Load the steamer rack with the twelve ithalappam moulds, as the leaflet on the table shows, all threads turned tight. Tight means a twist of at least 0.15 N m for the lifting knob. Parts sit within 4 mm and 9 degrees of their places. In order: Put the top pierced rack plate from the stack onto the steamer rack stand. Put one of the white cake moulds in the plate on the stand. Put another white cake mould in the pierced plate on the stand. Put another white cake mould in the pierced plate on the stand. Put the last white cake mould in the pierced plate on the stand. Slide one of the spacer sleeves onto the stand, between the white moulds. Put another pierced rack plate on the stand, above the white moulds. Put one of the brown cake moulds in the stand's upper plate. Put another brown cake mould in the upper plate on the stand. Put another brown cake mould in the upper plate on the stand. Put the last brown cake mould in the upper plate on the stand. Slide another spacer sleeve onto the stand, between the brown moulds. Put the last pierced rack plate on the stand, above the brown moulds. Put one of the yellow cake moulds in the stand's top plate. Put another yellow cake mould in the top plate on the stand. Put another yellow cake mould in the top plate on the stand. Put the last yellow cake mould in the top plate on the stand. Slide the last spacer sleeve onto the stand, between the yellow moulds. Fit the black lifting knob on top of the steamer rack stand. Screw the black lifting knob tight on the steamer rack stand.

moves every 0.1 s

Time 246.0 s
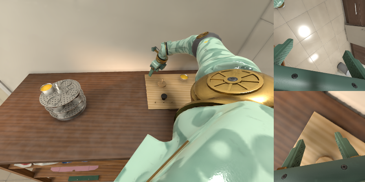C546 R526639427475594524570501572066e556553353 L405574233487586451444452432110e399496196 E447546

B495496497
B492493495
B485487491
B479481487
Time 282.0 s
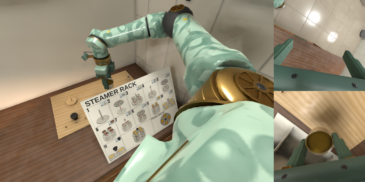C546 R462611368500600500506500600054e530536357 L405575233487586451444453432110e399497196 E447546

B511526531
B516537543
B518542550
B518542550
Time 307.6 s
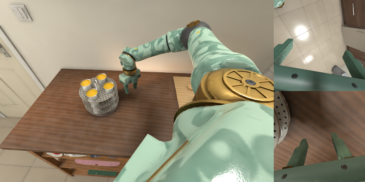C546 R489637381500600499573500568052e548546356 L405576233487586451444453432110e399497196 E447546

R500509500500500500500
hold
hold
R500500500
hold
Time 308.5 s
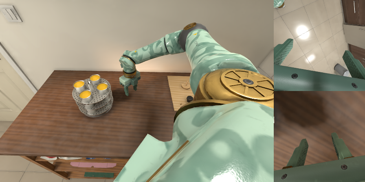C546 R490639381501600499573500568052e544548357 L405576233487586451444453432110e400497195 E447546

B476482445
B477482446
B481486456
B489491474
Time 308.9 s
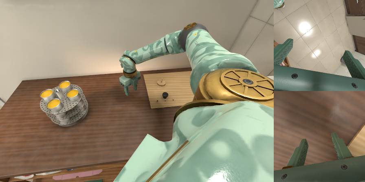C546 R489640381500600499573501568052e543548356 L405575233487586451444452432110e398497195 E447546

B494494485
B492491480
B486485464
B481479450
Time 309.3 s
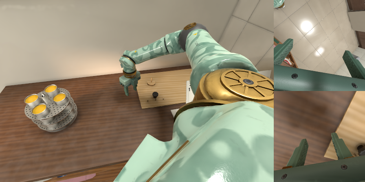C546 R490639381501600499573500568052e544548357 L405576233487586451444453432110e400497194 E447546

B480477445
B481479450
B486484463
B493492481
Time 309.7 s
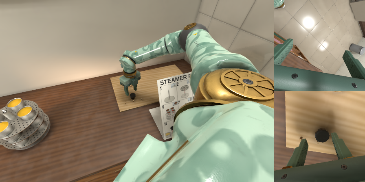C546 R489639381500600499573501568052e544548356 L405575233487586451444452432110e398497195 E447546

hold
R498499499
hold
hold
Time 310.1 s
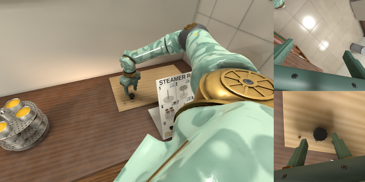C546 R489639381501600499573500568052e547548356 L405576233487586451444453432110e400497197 E447546

hold
hold
hold
R500504500
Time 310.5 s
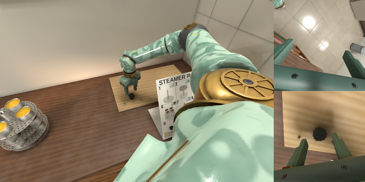C546 R489639381500600499573500568052e547548356 L405576233487586451444453432110e399497197 E447546

R500510500
R500516500501501500500
R500518500
R500517500
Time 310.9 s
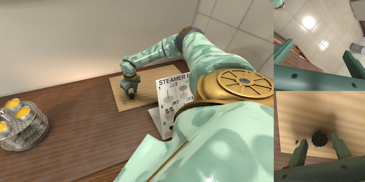C546 R489645382501600500574500567052e544550356 L405576233487586451444453432110e399497196 E447546

R500514499
R501508499
hold
hold
hold
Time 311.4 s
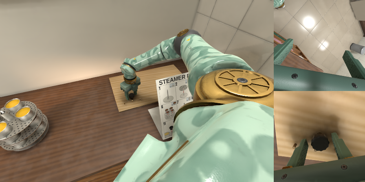C546 R489649381500600500574500567052e543552356 L405576233487586451444453432110e399497196 E447546

R500500500500500501460
R500500500500500501460
R500499500500500500460
R500499500500500500490
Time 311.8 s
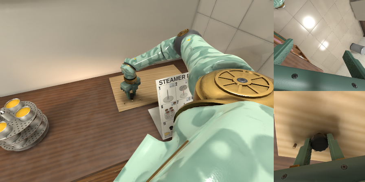C546 R489649381500600500574500567034e543552356 L405575233487586451444453432110e399497196 E447546

R500495500500500500490
R501488500500500500490
R496479498500499500500
R489471496
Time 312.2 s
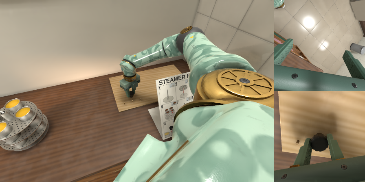C546 R488643381500600500573500568034e545550356 L405575233487586451444453432110e399497196 E447546

R480464494500498500500
R472460493500497500500
R467459491500496500500
R464460491499496500500
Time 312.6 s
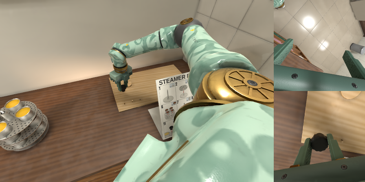C546 R476627378499600501570500571034e542544357 L405576233487586451444453432110e399497196 E447546

R464460490499496500500
R463461490500496500500e475480500
R463461491500496501500
R463461491500497501500
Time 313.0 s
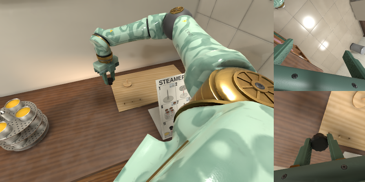C546 R461610374499600500566501575034e531537357 L405576233487586451444453432110e399497197 E447546

R466463491500497500500
R469466491500497500500
R474472493500497501500
R481480495500498501500
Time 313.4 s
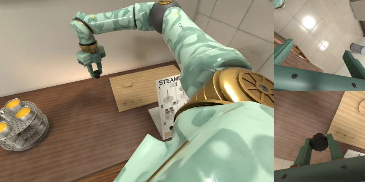C546 R449597371498600500563501578034e521531356 L405576233487586451444453432110e399497197 E447546

R489488497
R496494499500499500500
hold
hold
hold
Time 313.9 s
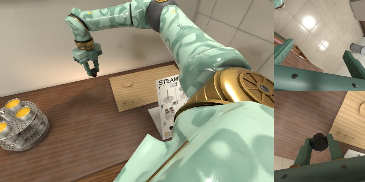C546 R447595371498600500562501579034e518530355 L405576233487586451444453432110e399497196 E447546

R500500499 B501502504
B506507518
B512515535
B516521549
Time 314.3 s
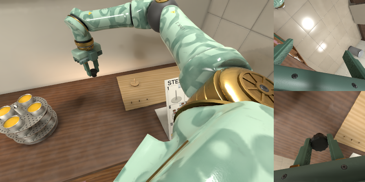C546 R446595370498600499562502579034e521530354 L405575233487586451444452432110e399497198 E447546

B517524555
B516522552
B513517539
B507509522
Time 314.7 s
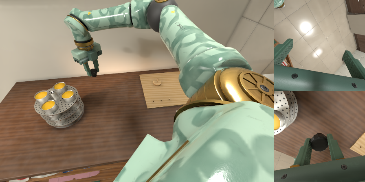C546 R447595371499600500562501579034e520530355 L405576234487586451444453432110e400497198 E447546

B504505512
B507506518
B513511531
B518515542
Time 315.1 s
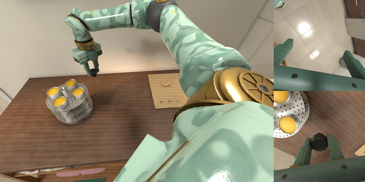C546 R446595370498600499562502579034e520530354 L405575233487586451444452432110e399497198 E447546

B520517548
B519517548
B516514541
B512510529
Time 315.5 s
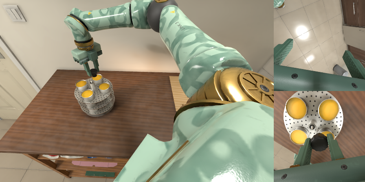C546 R447595370499600500562501579034e518530355 L405576233487586451444453432110e400497197 E447546

B506505515
hold
hold
hold
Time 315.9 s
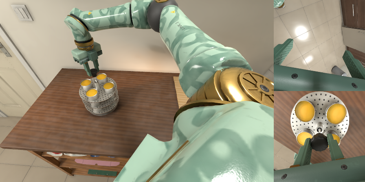C546 R447595370498600500562501579034e517530355 L405575233487586451444453432110e399497196 E447546

hold
hold
hold
hold
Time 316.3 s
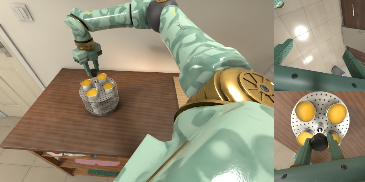C546 R447595370498600500562501579034e518530355 L405576233487586451444453432110e399497196 E447546

hold
R500501500
R500504500
R500505500
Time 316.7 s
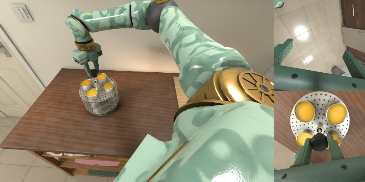C546 R447596371498600500562501579034e518530355 L405576233487586451444453432110e399497196 E447546

R501505500
R501505500
R501505500
R500505500
